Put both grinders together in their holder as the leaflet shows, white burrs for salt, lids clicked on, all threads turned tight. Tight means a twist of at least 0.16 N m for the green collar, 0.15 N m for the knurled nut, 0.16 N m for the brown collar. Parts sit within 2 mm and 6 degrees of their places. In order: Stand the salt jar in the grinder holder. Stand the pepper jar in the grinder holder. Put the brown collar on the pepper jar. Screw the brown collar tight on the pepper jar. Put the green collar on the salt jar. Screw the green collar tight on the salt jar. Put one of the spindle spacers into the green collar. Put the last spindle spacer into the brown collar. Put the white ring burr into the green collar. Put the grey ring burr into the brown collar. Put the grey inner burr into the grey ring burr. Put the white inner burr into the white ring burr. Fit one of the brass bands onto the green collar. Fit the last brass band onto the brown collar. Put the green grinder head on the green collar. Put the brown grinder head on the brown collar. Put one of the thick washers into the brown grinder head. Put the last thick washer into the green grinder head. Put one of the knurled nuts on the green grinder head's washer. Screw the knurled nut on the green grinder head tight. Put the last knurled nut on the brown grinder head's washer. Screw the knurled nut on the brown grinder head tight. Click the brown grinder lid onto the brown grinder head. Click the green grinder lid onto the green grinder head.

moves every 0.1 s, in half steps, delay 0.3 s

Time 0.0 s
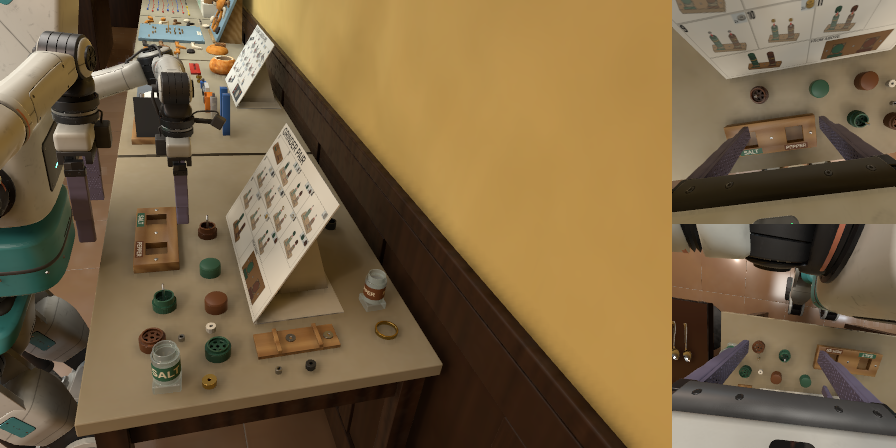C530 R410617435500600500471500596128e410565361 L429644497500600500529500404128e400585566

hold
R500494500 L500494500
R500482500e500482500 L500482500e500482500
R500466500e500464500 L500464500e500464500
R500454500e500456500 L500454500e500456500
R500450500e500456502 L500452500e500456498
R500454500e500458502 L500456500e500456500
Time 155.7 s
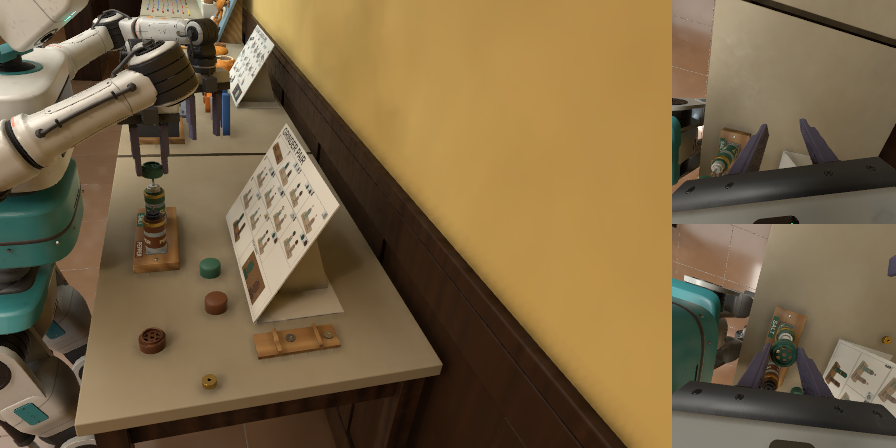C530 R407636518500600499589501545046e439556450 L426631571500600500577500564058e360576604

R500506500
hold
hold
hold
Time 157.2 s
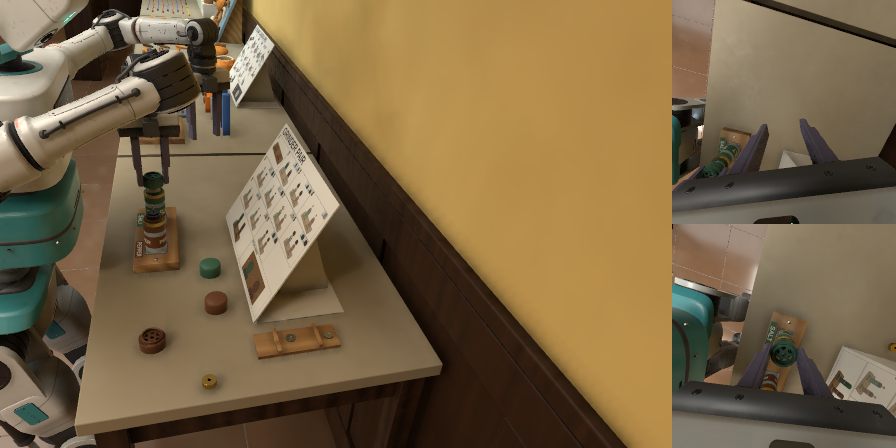C530 R407643519500600500589500545046e439560453 L426630571500600500577500564058e360576604

R500510500
R500512500
R500510500
hold
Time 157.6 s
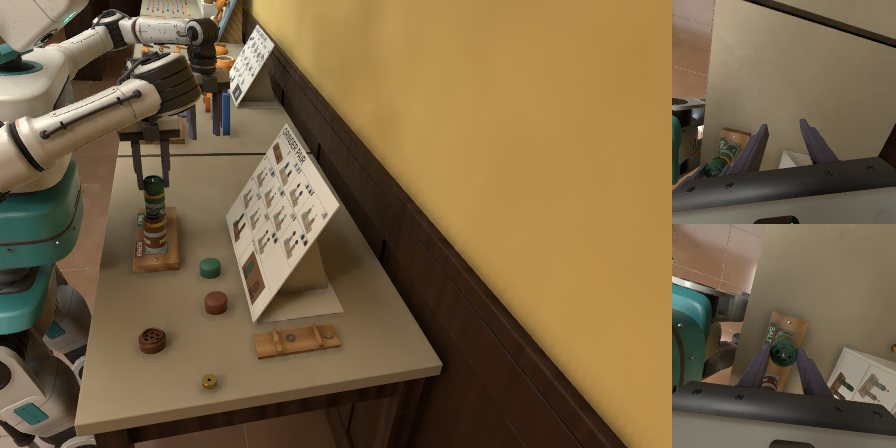C530 R407645519500600500589500545046e440561454 L426630571500600500577500564058e360576604

hold
R500500500500500500511
hold
hold
hold
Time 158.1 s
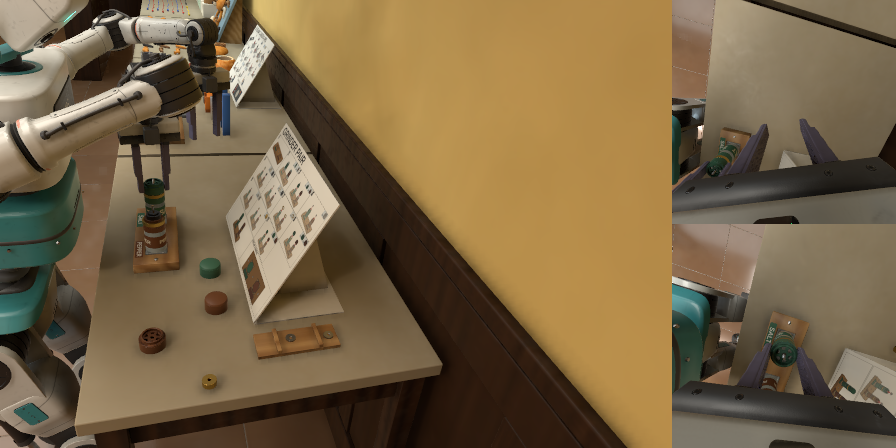C530 R407647519500600500589500545046e440562454 L426630571500600500577500564058e360576604

R500500500500500500506
R500494500
R500484500
R501470496
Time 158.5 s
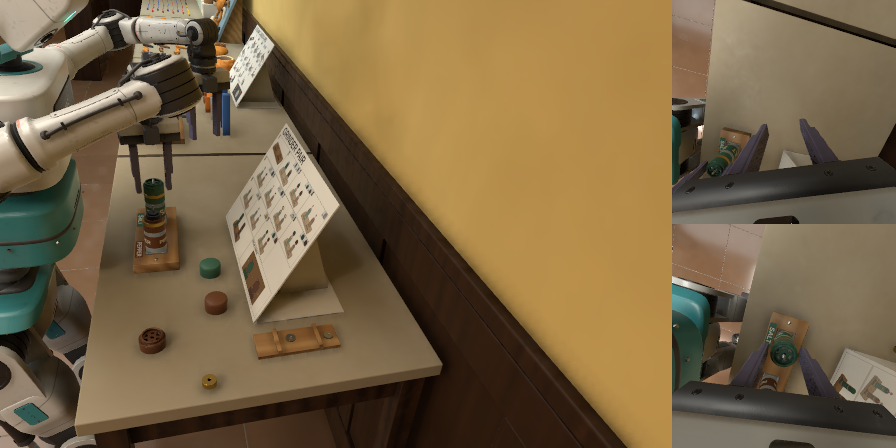C530 R407647519500600500589500545063e440562454 L426630571500600500577500564058e360576604

R503458487500498500500
R511462462500492500500
R519476434502486501500
R527490409503482503500
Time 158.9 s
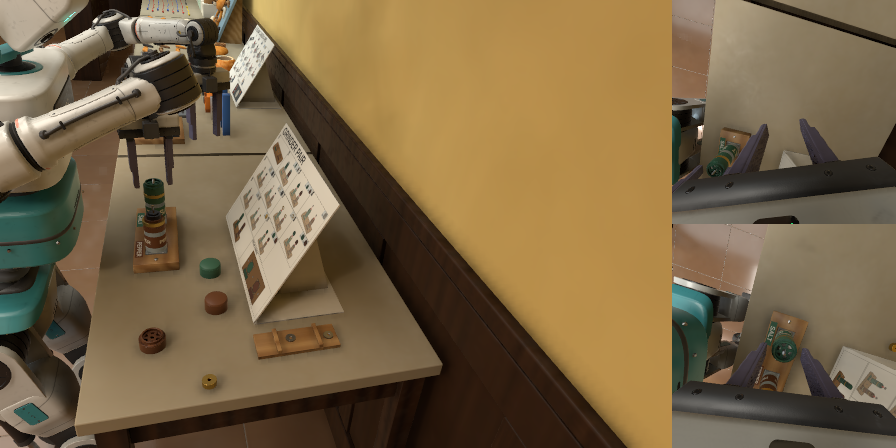C530 R407642519500600500589500545063e440561453 L426630571500600500577500564058e360576604

R533500393503478503500e538500386
R533508383503476503500
R532508381503476503500
R534512380501476504500
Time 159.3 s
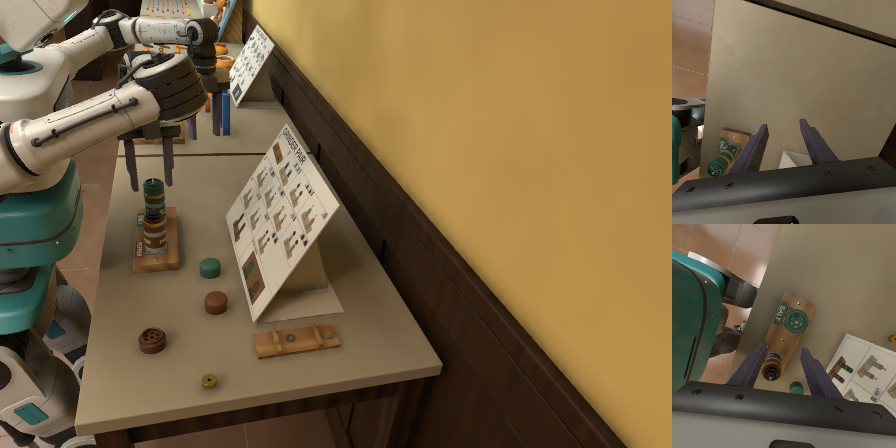C530 R412637502499600502583500555063e446558438 L426631571500600500577500564058e360576604

R534516380501476504500
R533524383501478504500e482538362
R531534385500478502500e468542364
R532540387499476502500e456548371
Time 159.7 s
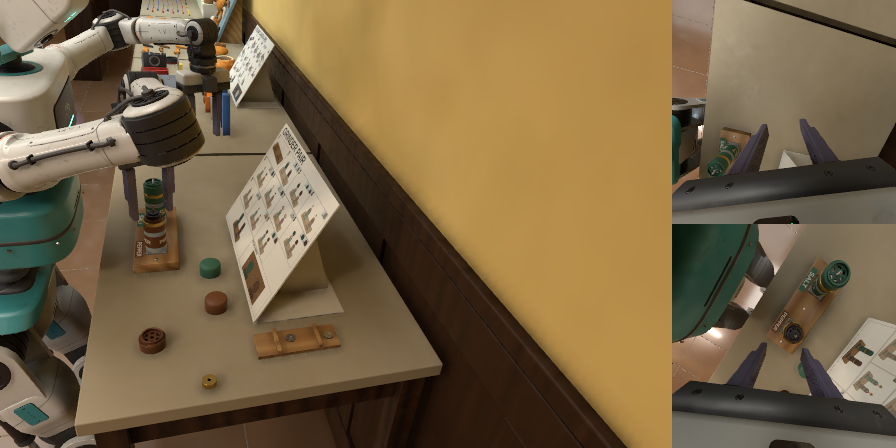C530 R420639476496600505572499570063e451562408 L426630571500600500577500564058e360576604

R532544387499476504500
R532546387501478504500
R531546385501478504500
R529546394499478502500
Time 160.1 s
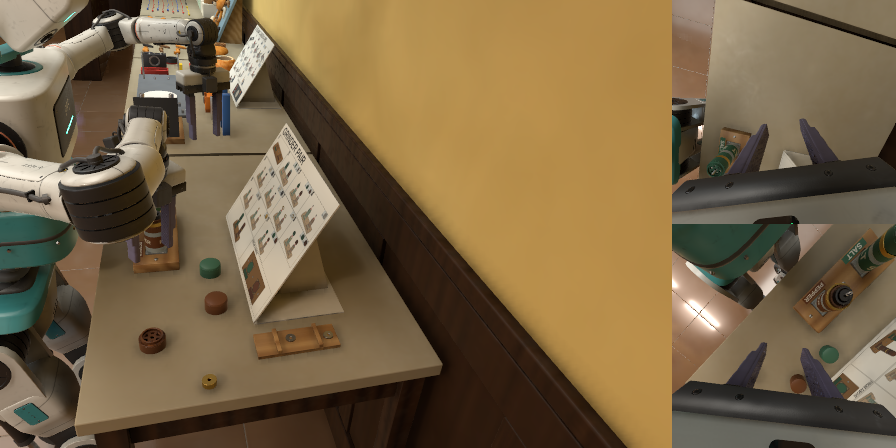C530 R427647451492599506558499581063e444572376 L426631571500600500577500564058e360576604

R526546407499482502500
R519540434499488502500
R511530460498492500500
R506518482
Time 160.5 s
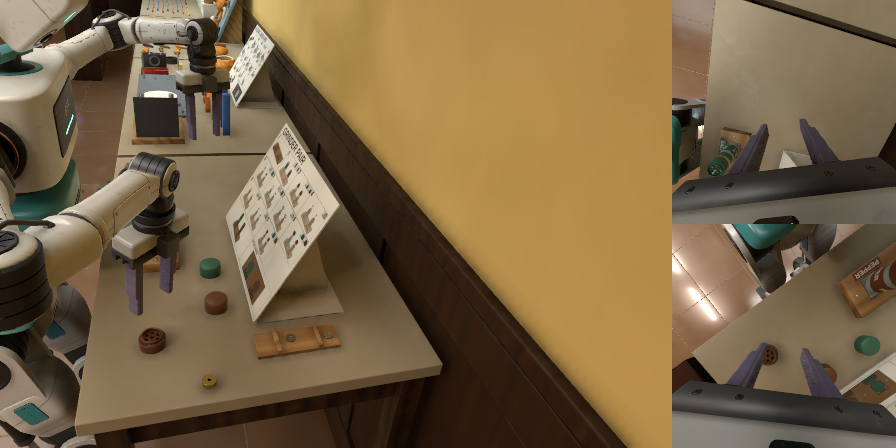C530 R433657428488599507544499590063e425584352 L426630571500600500577500564058e360576604

hold
R501502498
hold
R500500500
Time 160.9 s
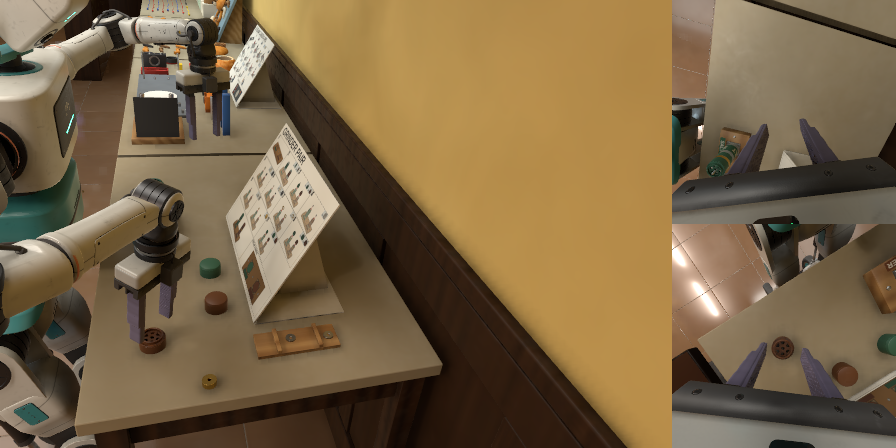C530 R435662420487599506539500592063e417588346 L426630571500600500577500564058e360576604

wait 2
R500502500
R500510500
R500522498
R500534498
R500540500
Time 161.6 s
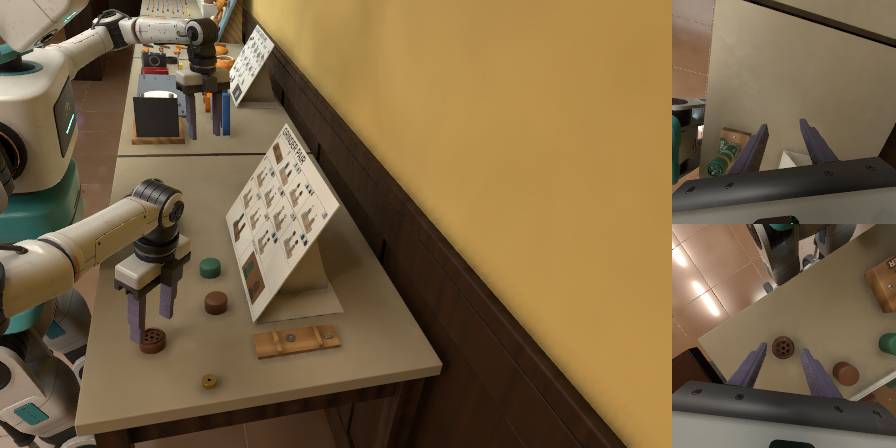C530 R435663420487599506540500592063e417588347 L426630571500600500577500564058e360576604

R500530500
R500518500500500500478
R500508500
hold
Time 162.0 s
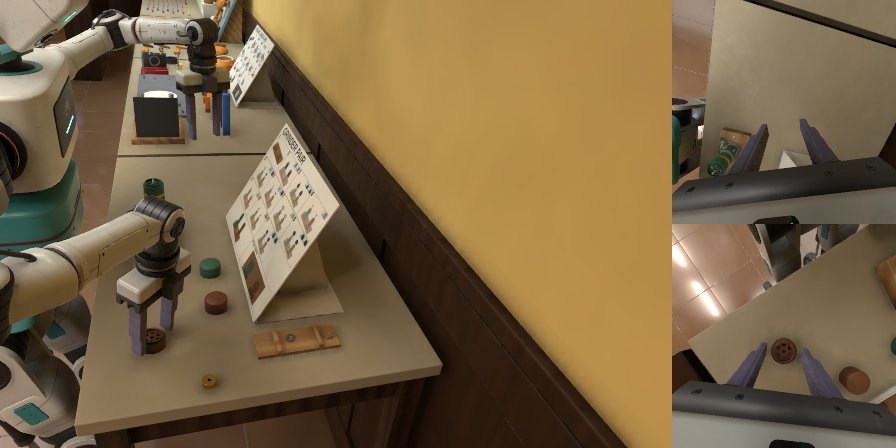C530 R435670420487599506540500592063e418589347 L426630571500600500577500564058e360576604

hold
hold
hold
R500498500
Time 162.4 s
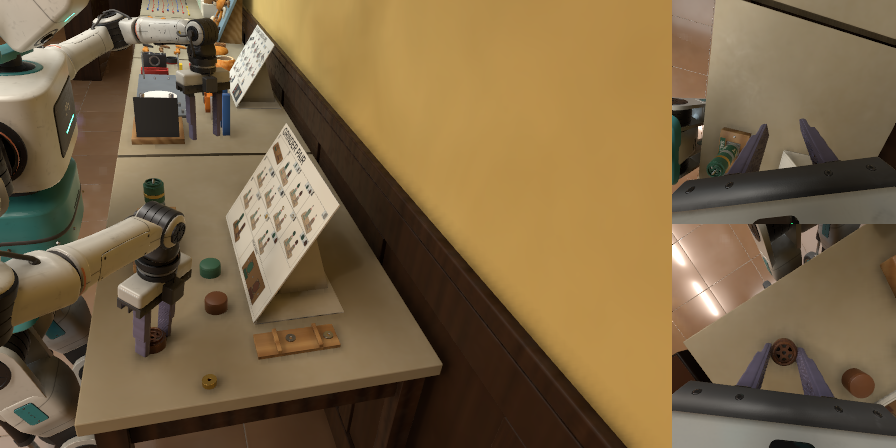C530 R435672420487599505540500592046e418590347 L426630571500600500577500564058e360576604

R499488504
R496474509
R492452525e519482512 Le498500500
R490432544
R486418559
R480412569
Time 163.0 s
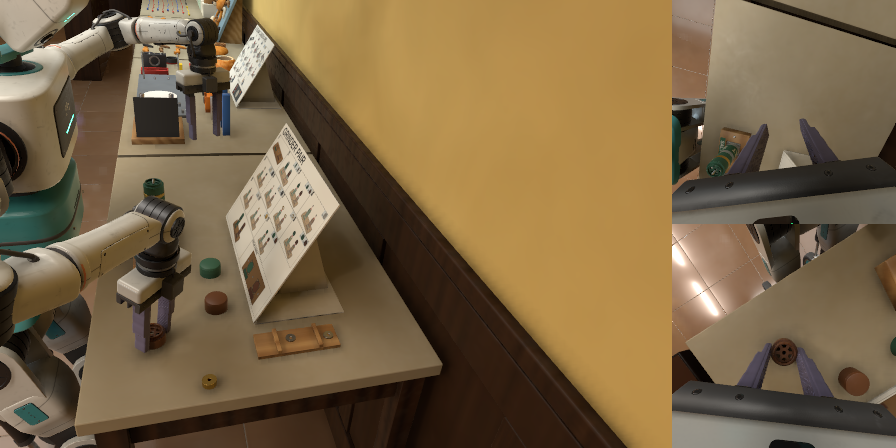C530 R435669421487599506540500592046e418589347 L426630571500600500577500564058e360576604

R479410573
R479410573e555444565
R480416577e549434572
R478426584
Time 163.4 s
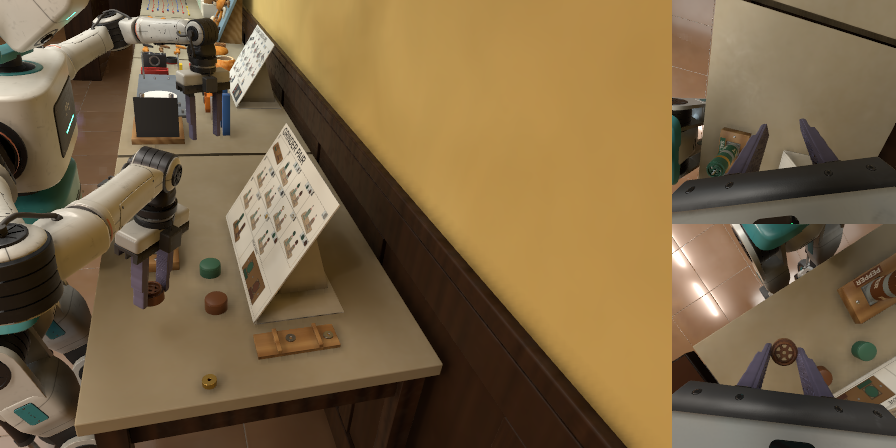C530 R432651433488599505540500592046e429582355 L426630571500600500577500564058e360576604

R474450593
R472472604
R472488610e538464618
R470500612e528470621
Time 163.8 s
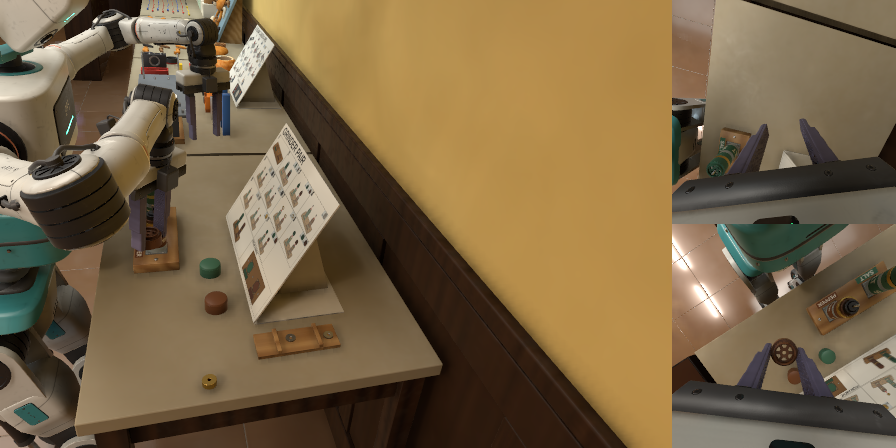C530 R427633450488599505540501592046e440568372 L426631571500600500577500564058e360576604

R472516604e519484611
R477528588
R486536559 L500500498
R494540532
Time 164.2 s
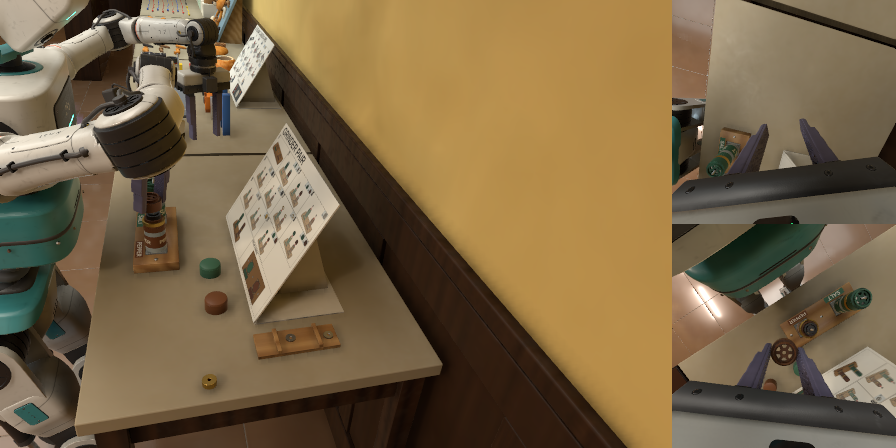C530 R420629474487599504540501592046e449560398 L426630571500600500577500564058e360575604

R498534515
R499522504
R500512500
R502506500
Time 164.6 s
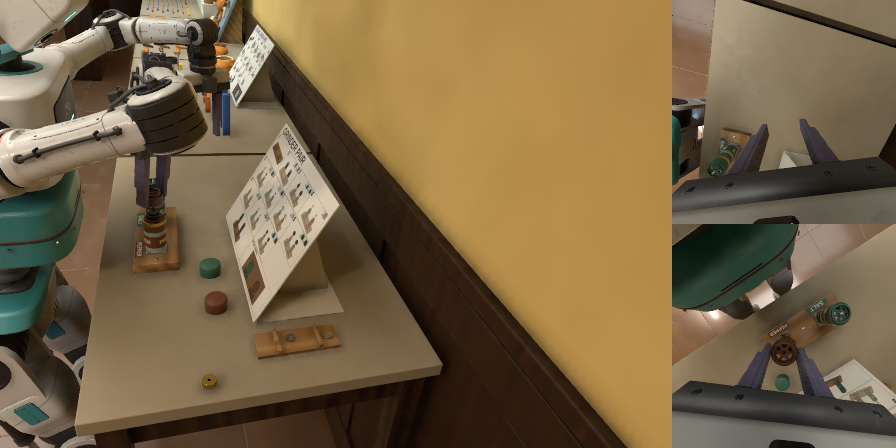C530 R416636487487599505540501592046e451561414 L426631571500600500577500564058e360576604

hold
hold
hold
hold
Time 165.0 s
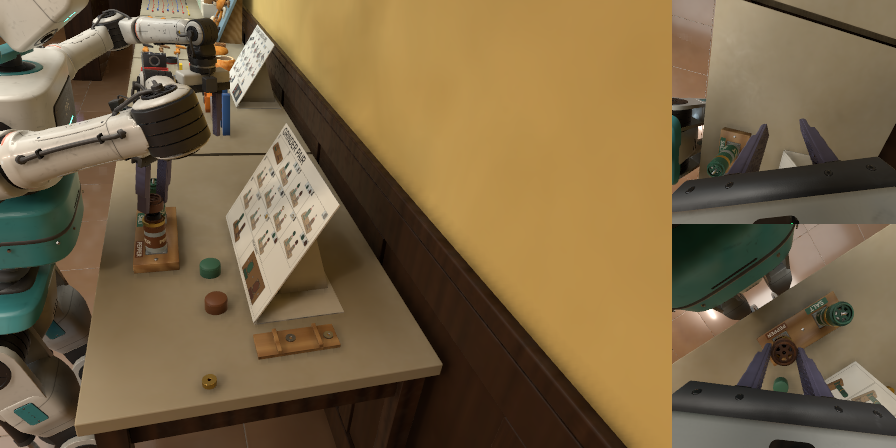C530 R416640488487599505540500592046e452563415 L426630571500600500577500564058e360576604

hold
R500502500
R500504500
R498508500
R498510500
R500510500
R500510500
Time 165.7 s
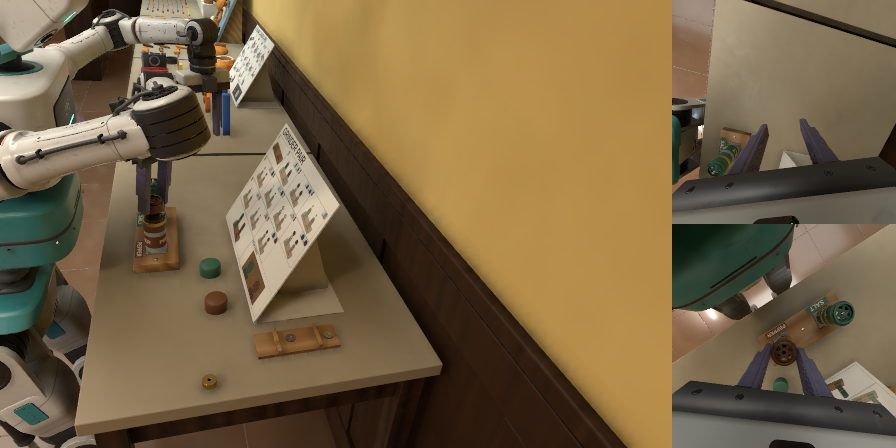C530 R416640488487599505540500592046e452563415 L426630571500600500577500564058e360576604

R500512500
R500512500
R500512500
R500510500
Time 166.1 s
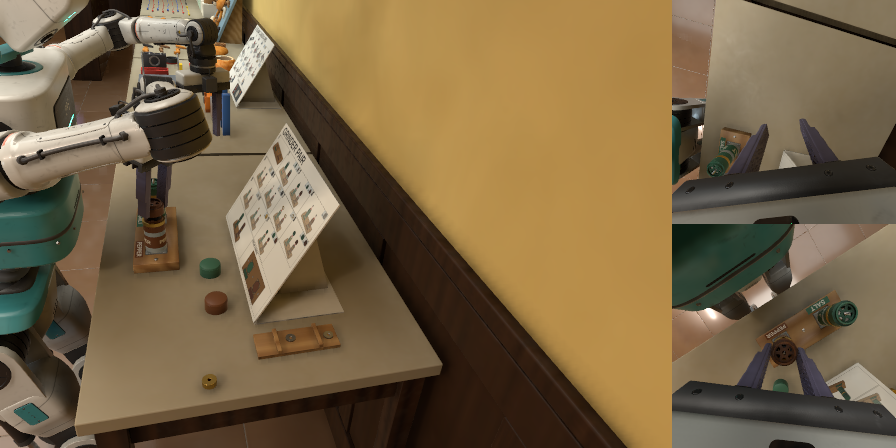C530 R416643488487599505540500592046e452564415 L426630571500600500577500564058e360576604

R500510500
R500510500
hold
R500502500
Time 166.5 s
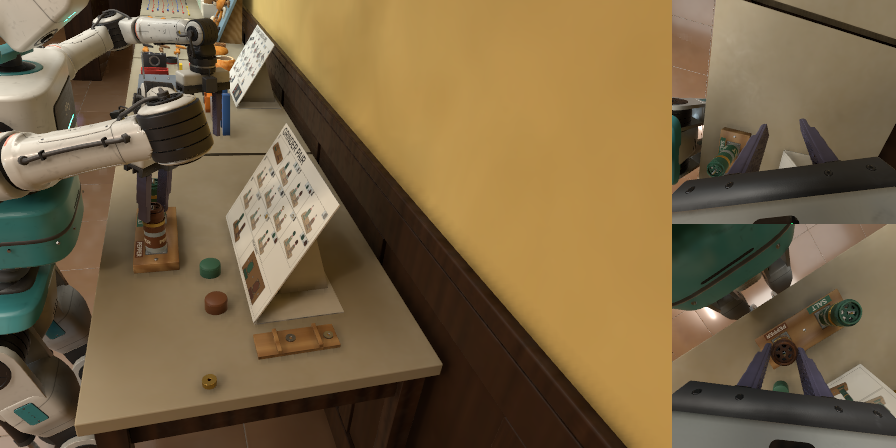C530 R416645488487599505540500592046e452565416 L426630571500600500577500564058e360576604

hold
hold
R500500500500500500511
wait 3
R500498500
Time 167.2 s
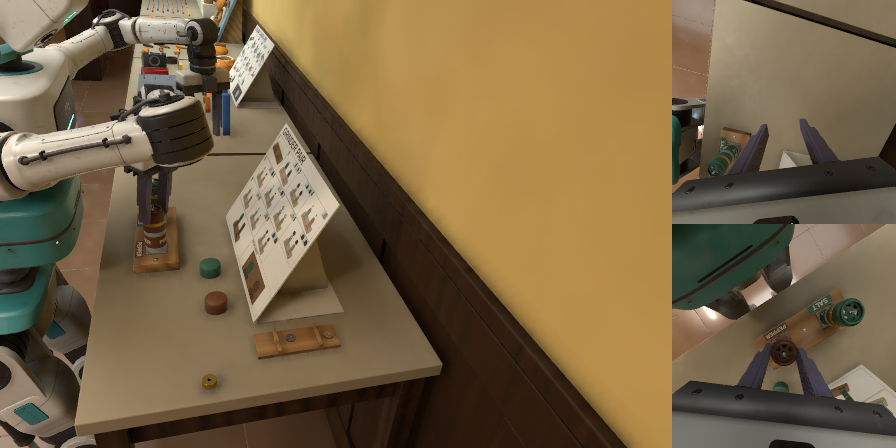C530 R416646488487599505540500592046e453566416 L426630571500600500577500564058e360576604

R500488500
R502474500
R503456497500502500500
R511444493500508500500e489468480
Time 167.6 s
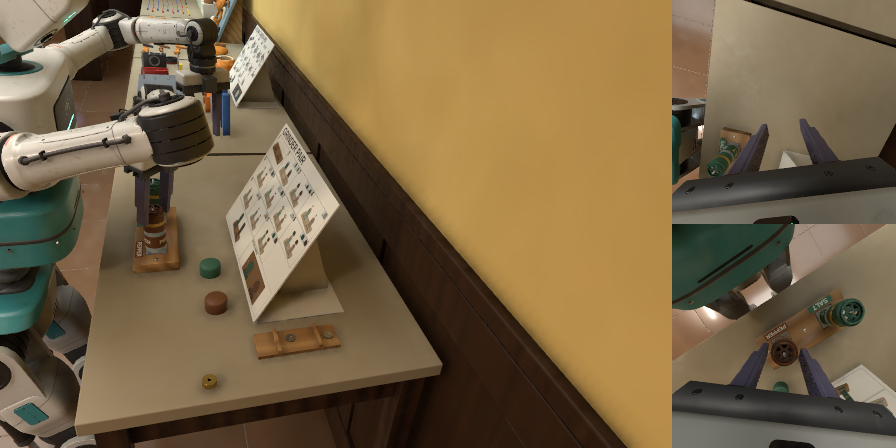C530 R416646488487599505540500592057e453566416 L426630571500600500577500564058e360576604

R528450481500524498500
R549462465498540499473
R568480450498552499500
R582494440497564497500
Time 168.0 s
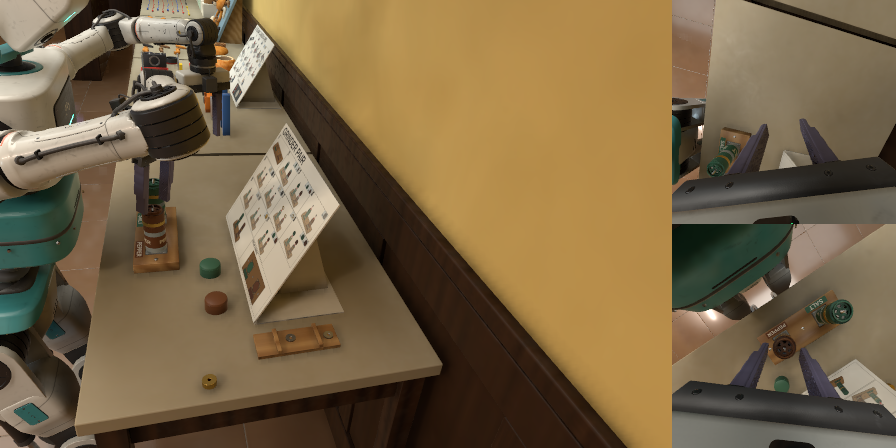C530 R417637487487599506542500591057e451561413 L426630571500600500577500564058e360575604

R585500438495568497500
R585500438495568497500e477500434
R585502438495568497500e477500440
R585500438495568497500e479504450
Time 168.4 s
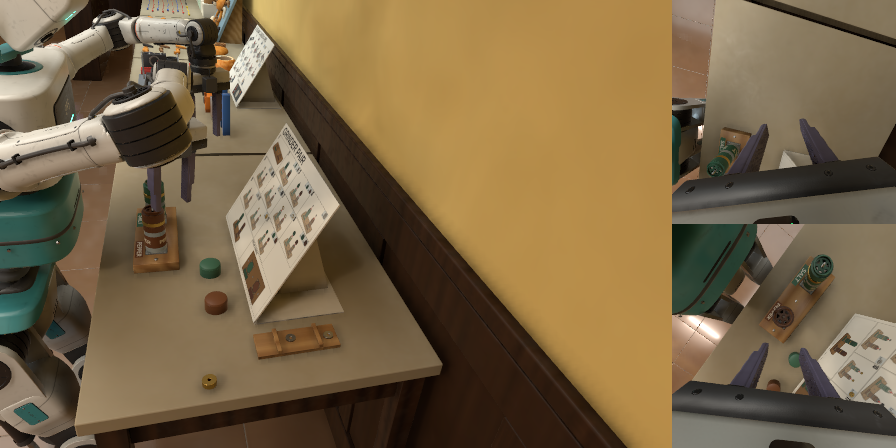C530 R432632477492599509574500567057e448559397 L426631571500600500577500564058e360575604

R585500436493568498500e481502457
R585500436494568500500
R585500438496568499500
R585500436496566499500
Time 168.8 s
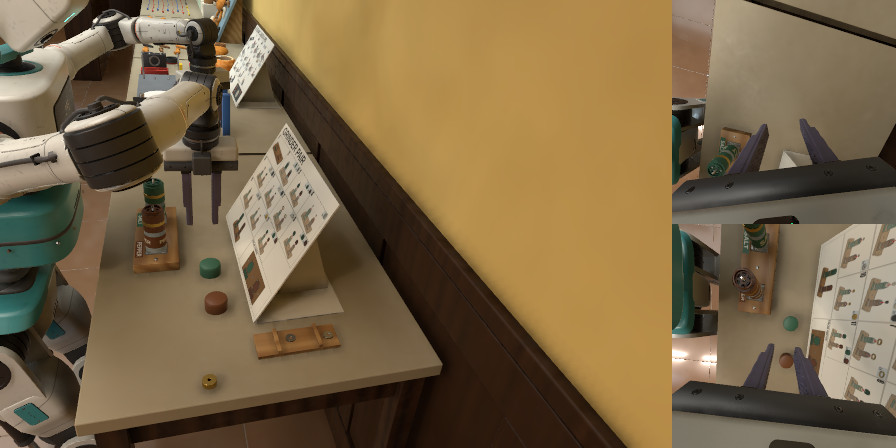C530 R451632463498600508598501520030e444560383 L426630571500600500577500564058e360576604

R583500436494566500500
R583500436494568501500
R583500436494568501500e497498497
R580506439496566501500
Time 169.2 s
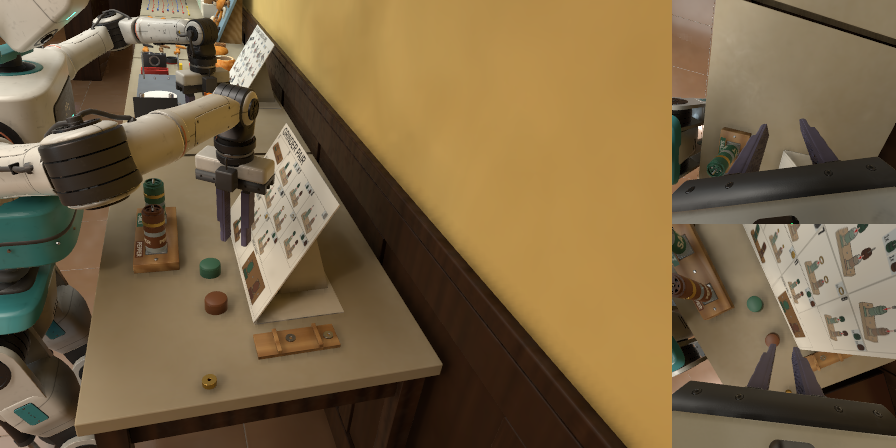C530 R470632449501600505595501468030e441562376 L426630571500600500577500564058e360576604

R568522448496556501500
R554546460496544501500
R534580477498526499500
R514604490500512498500
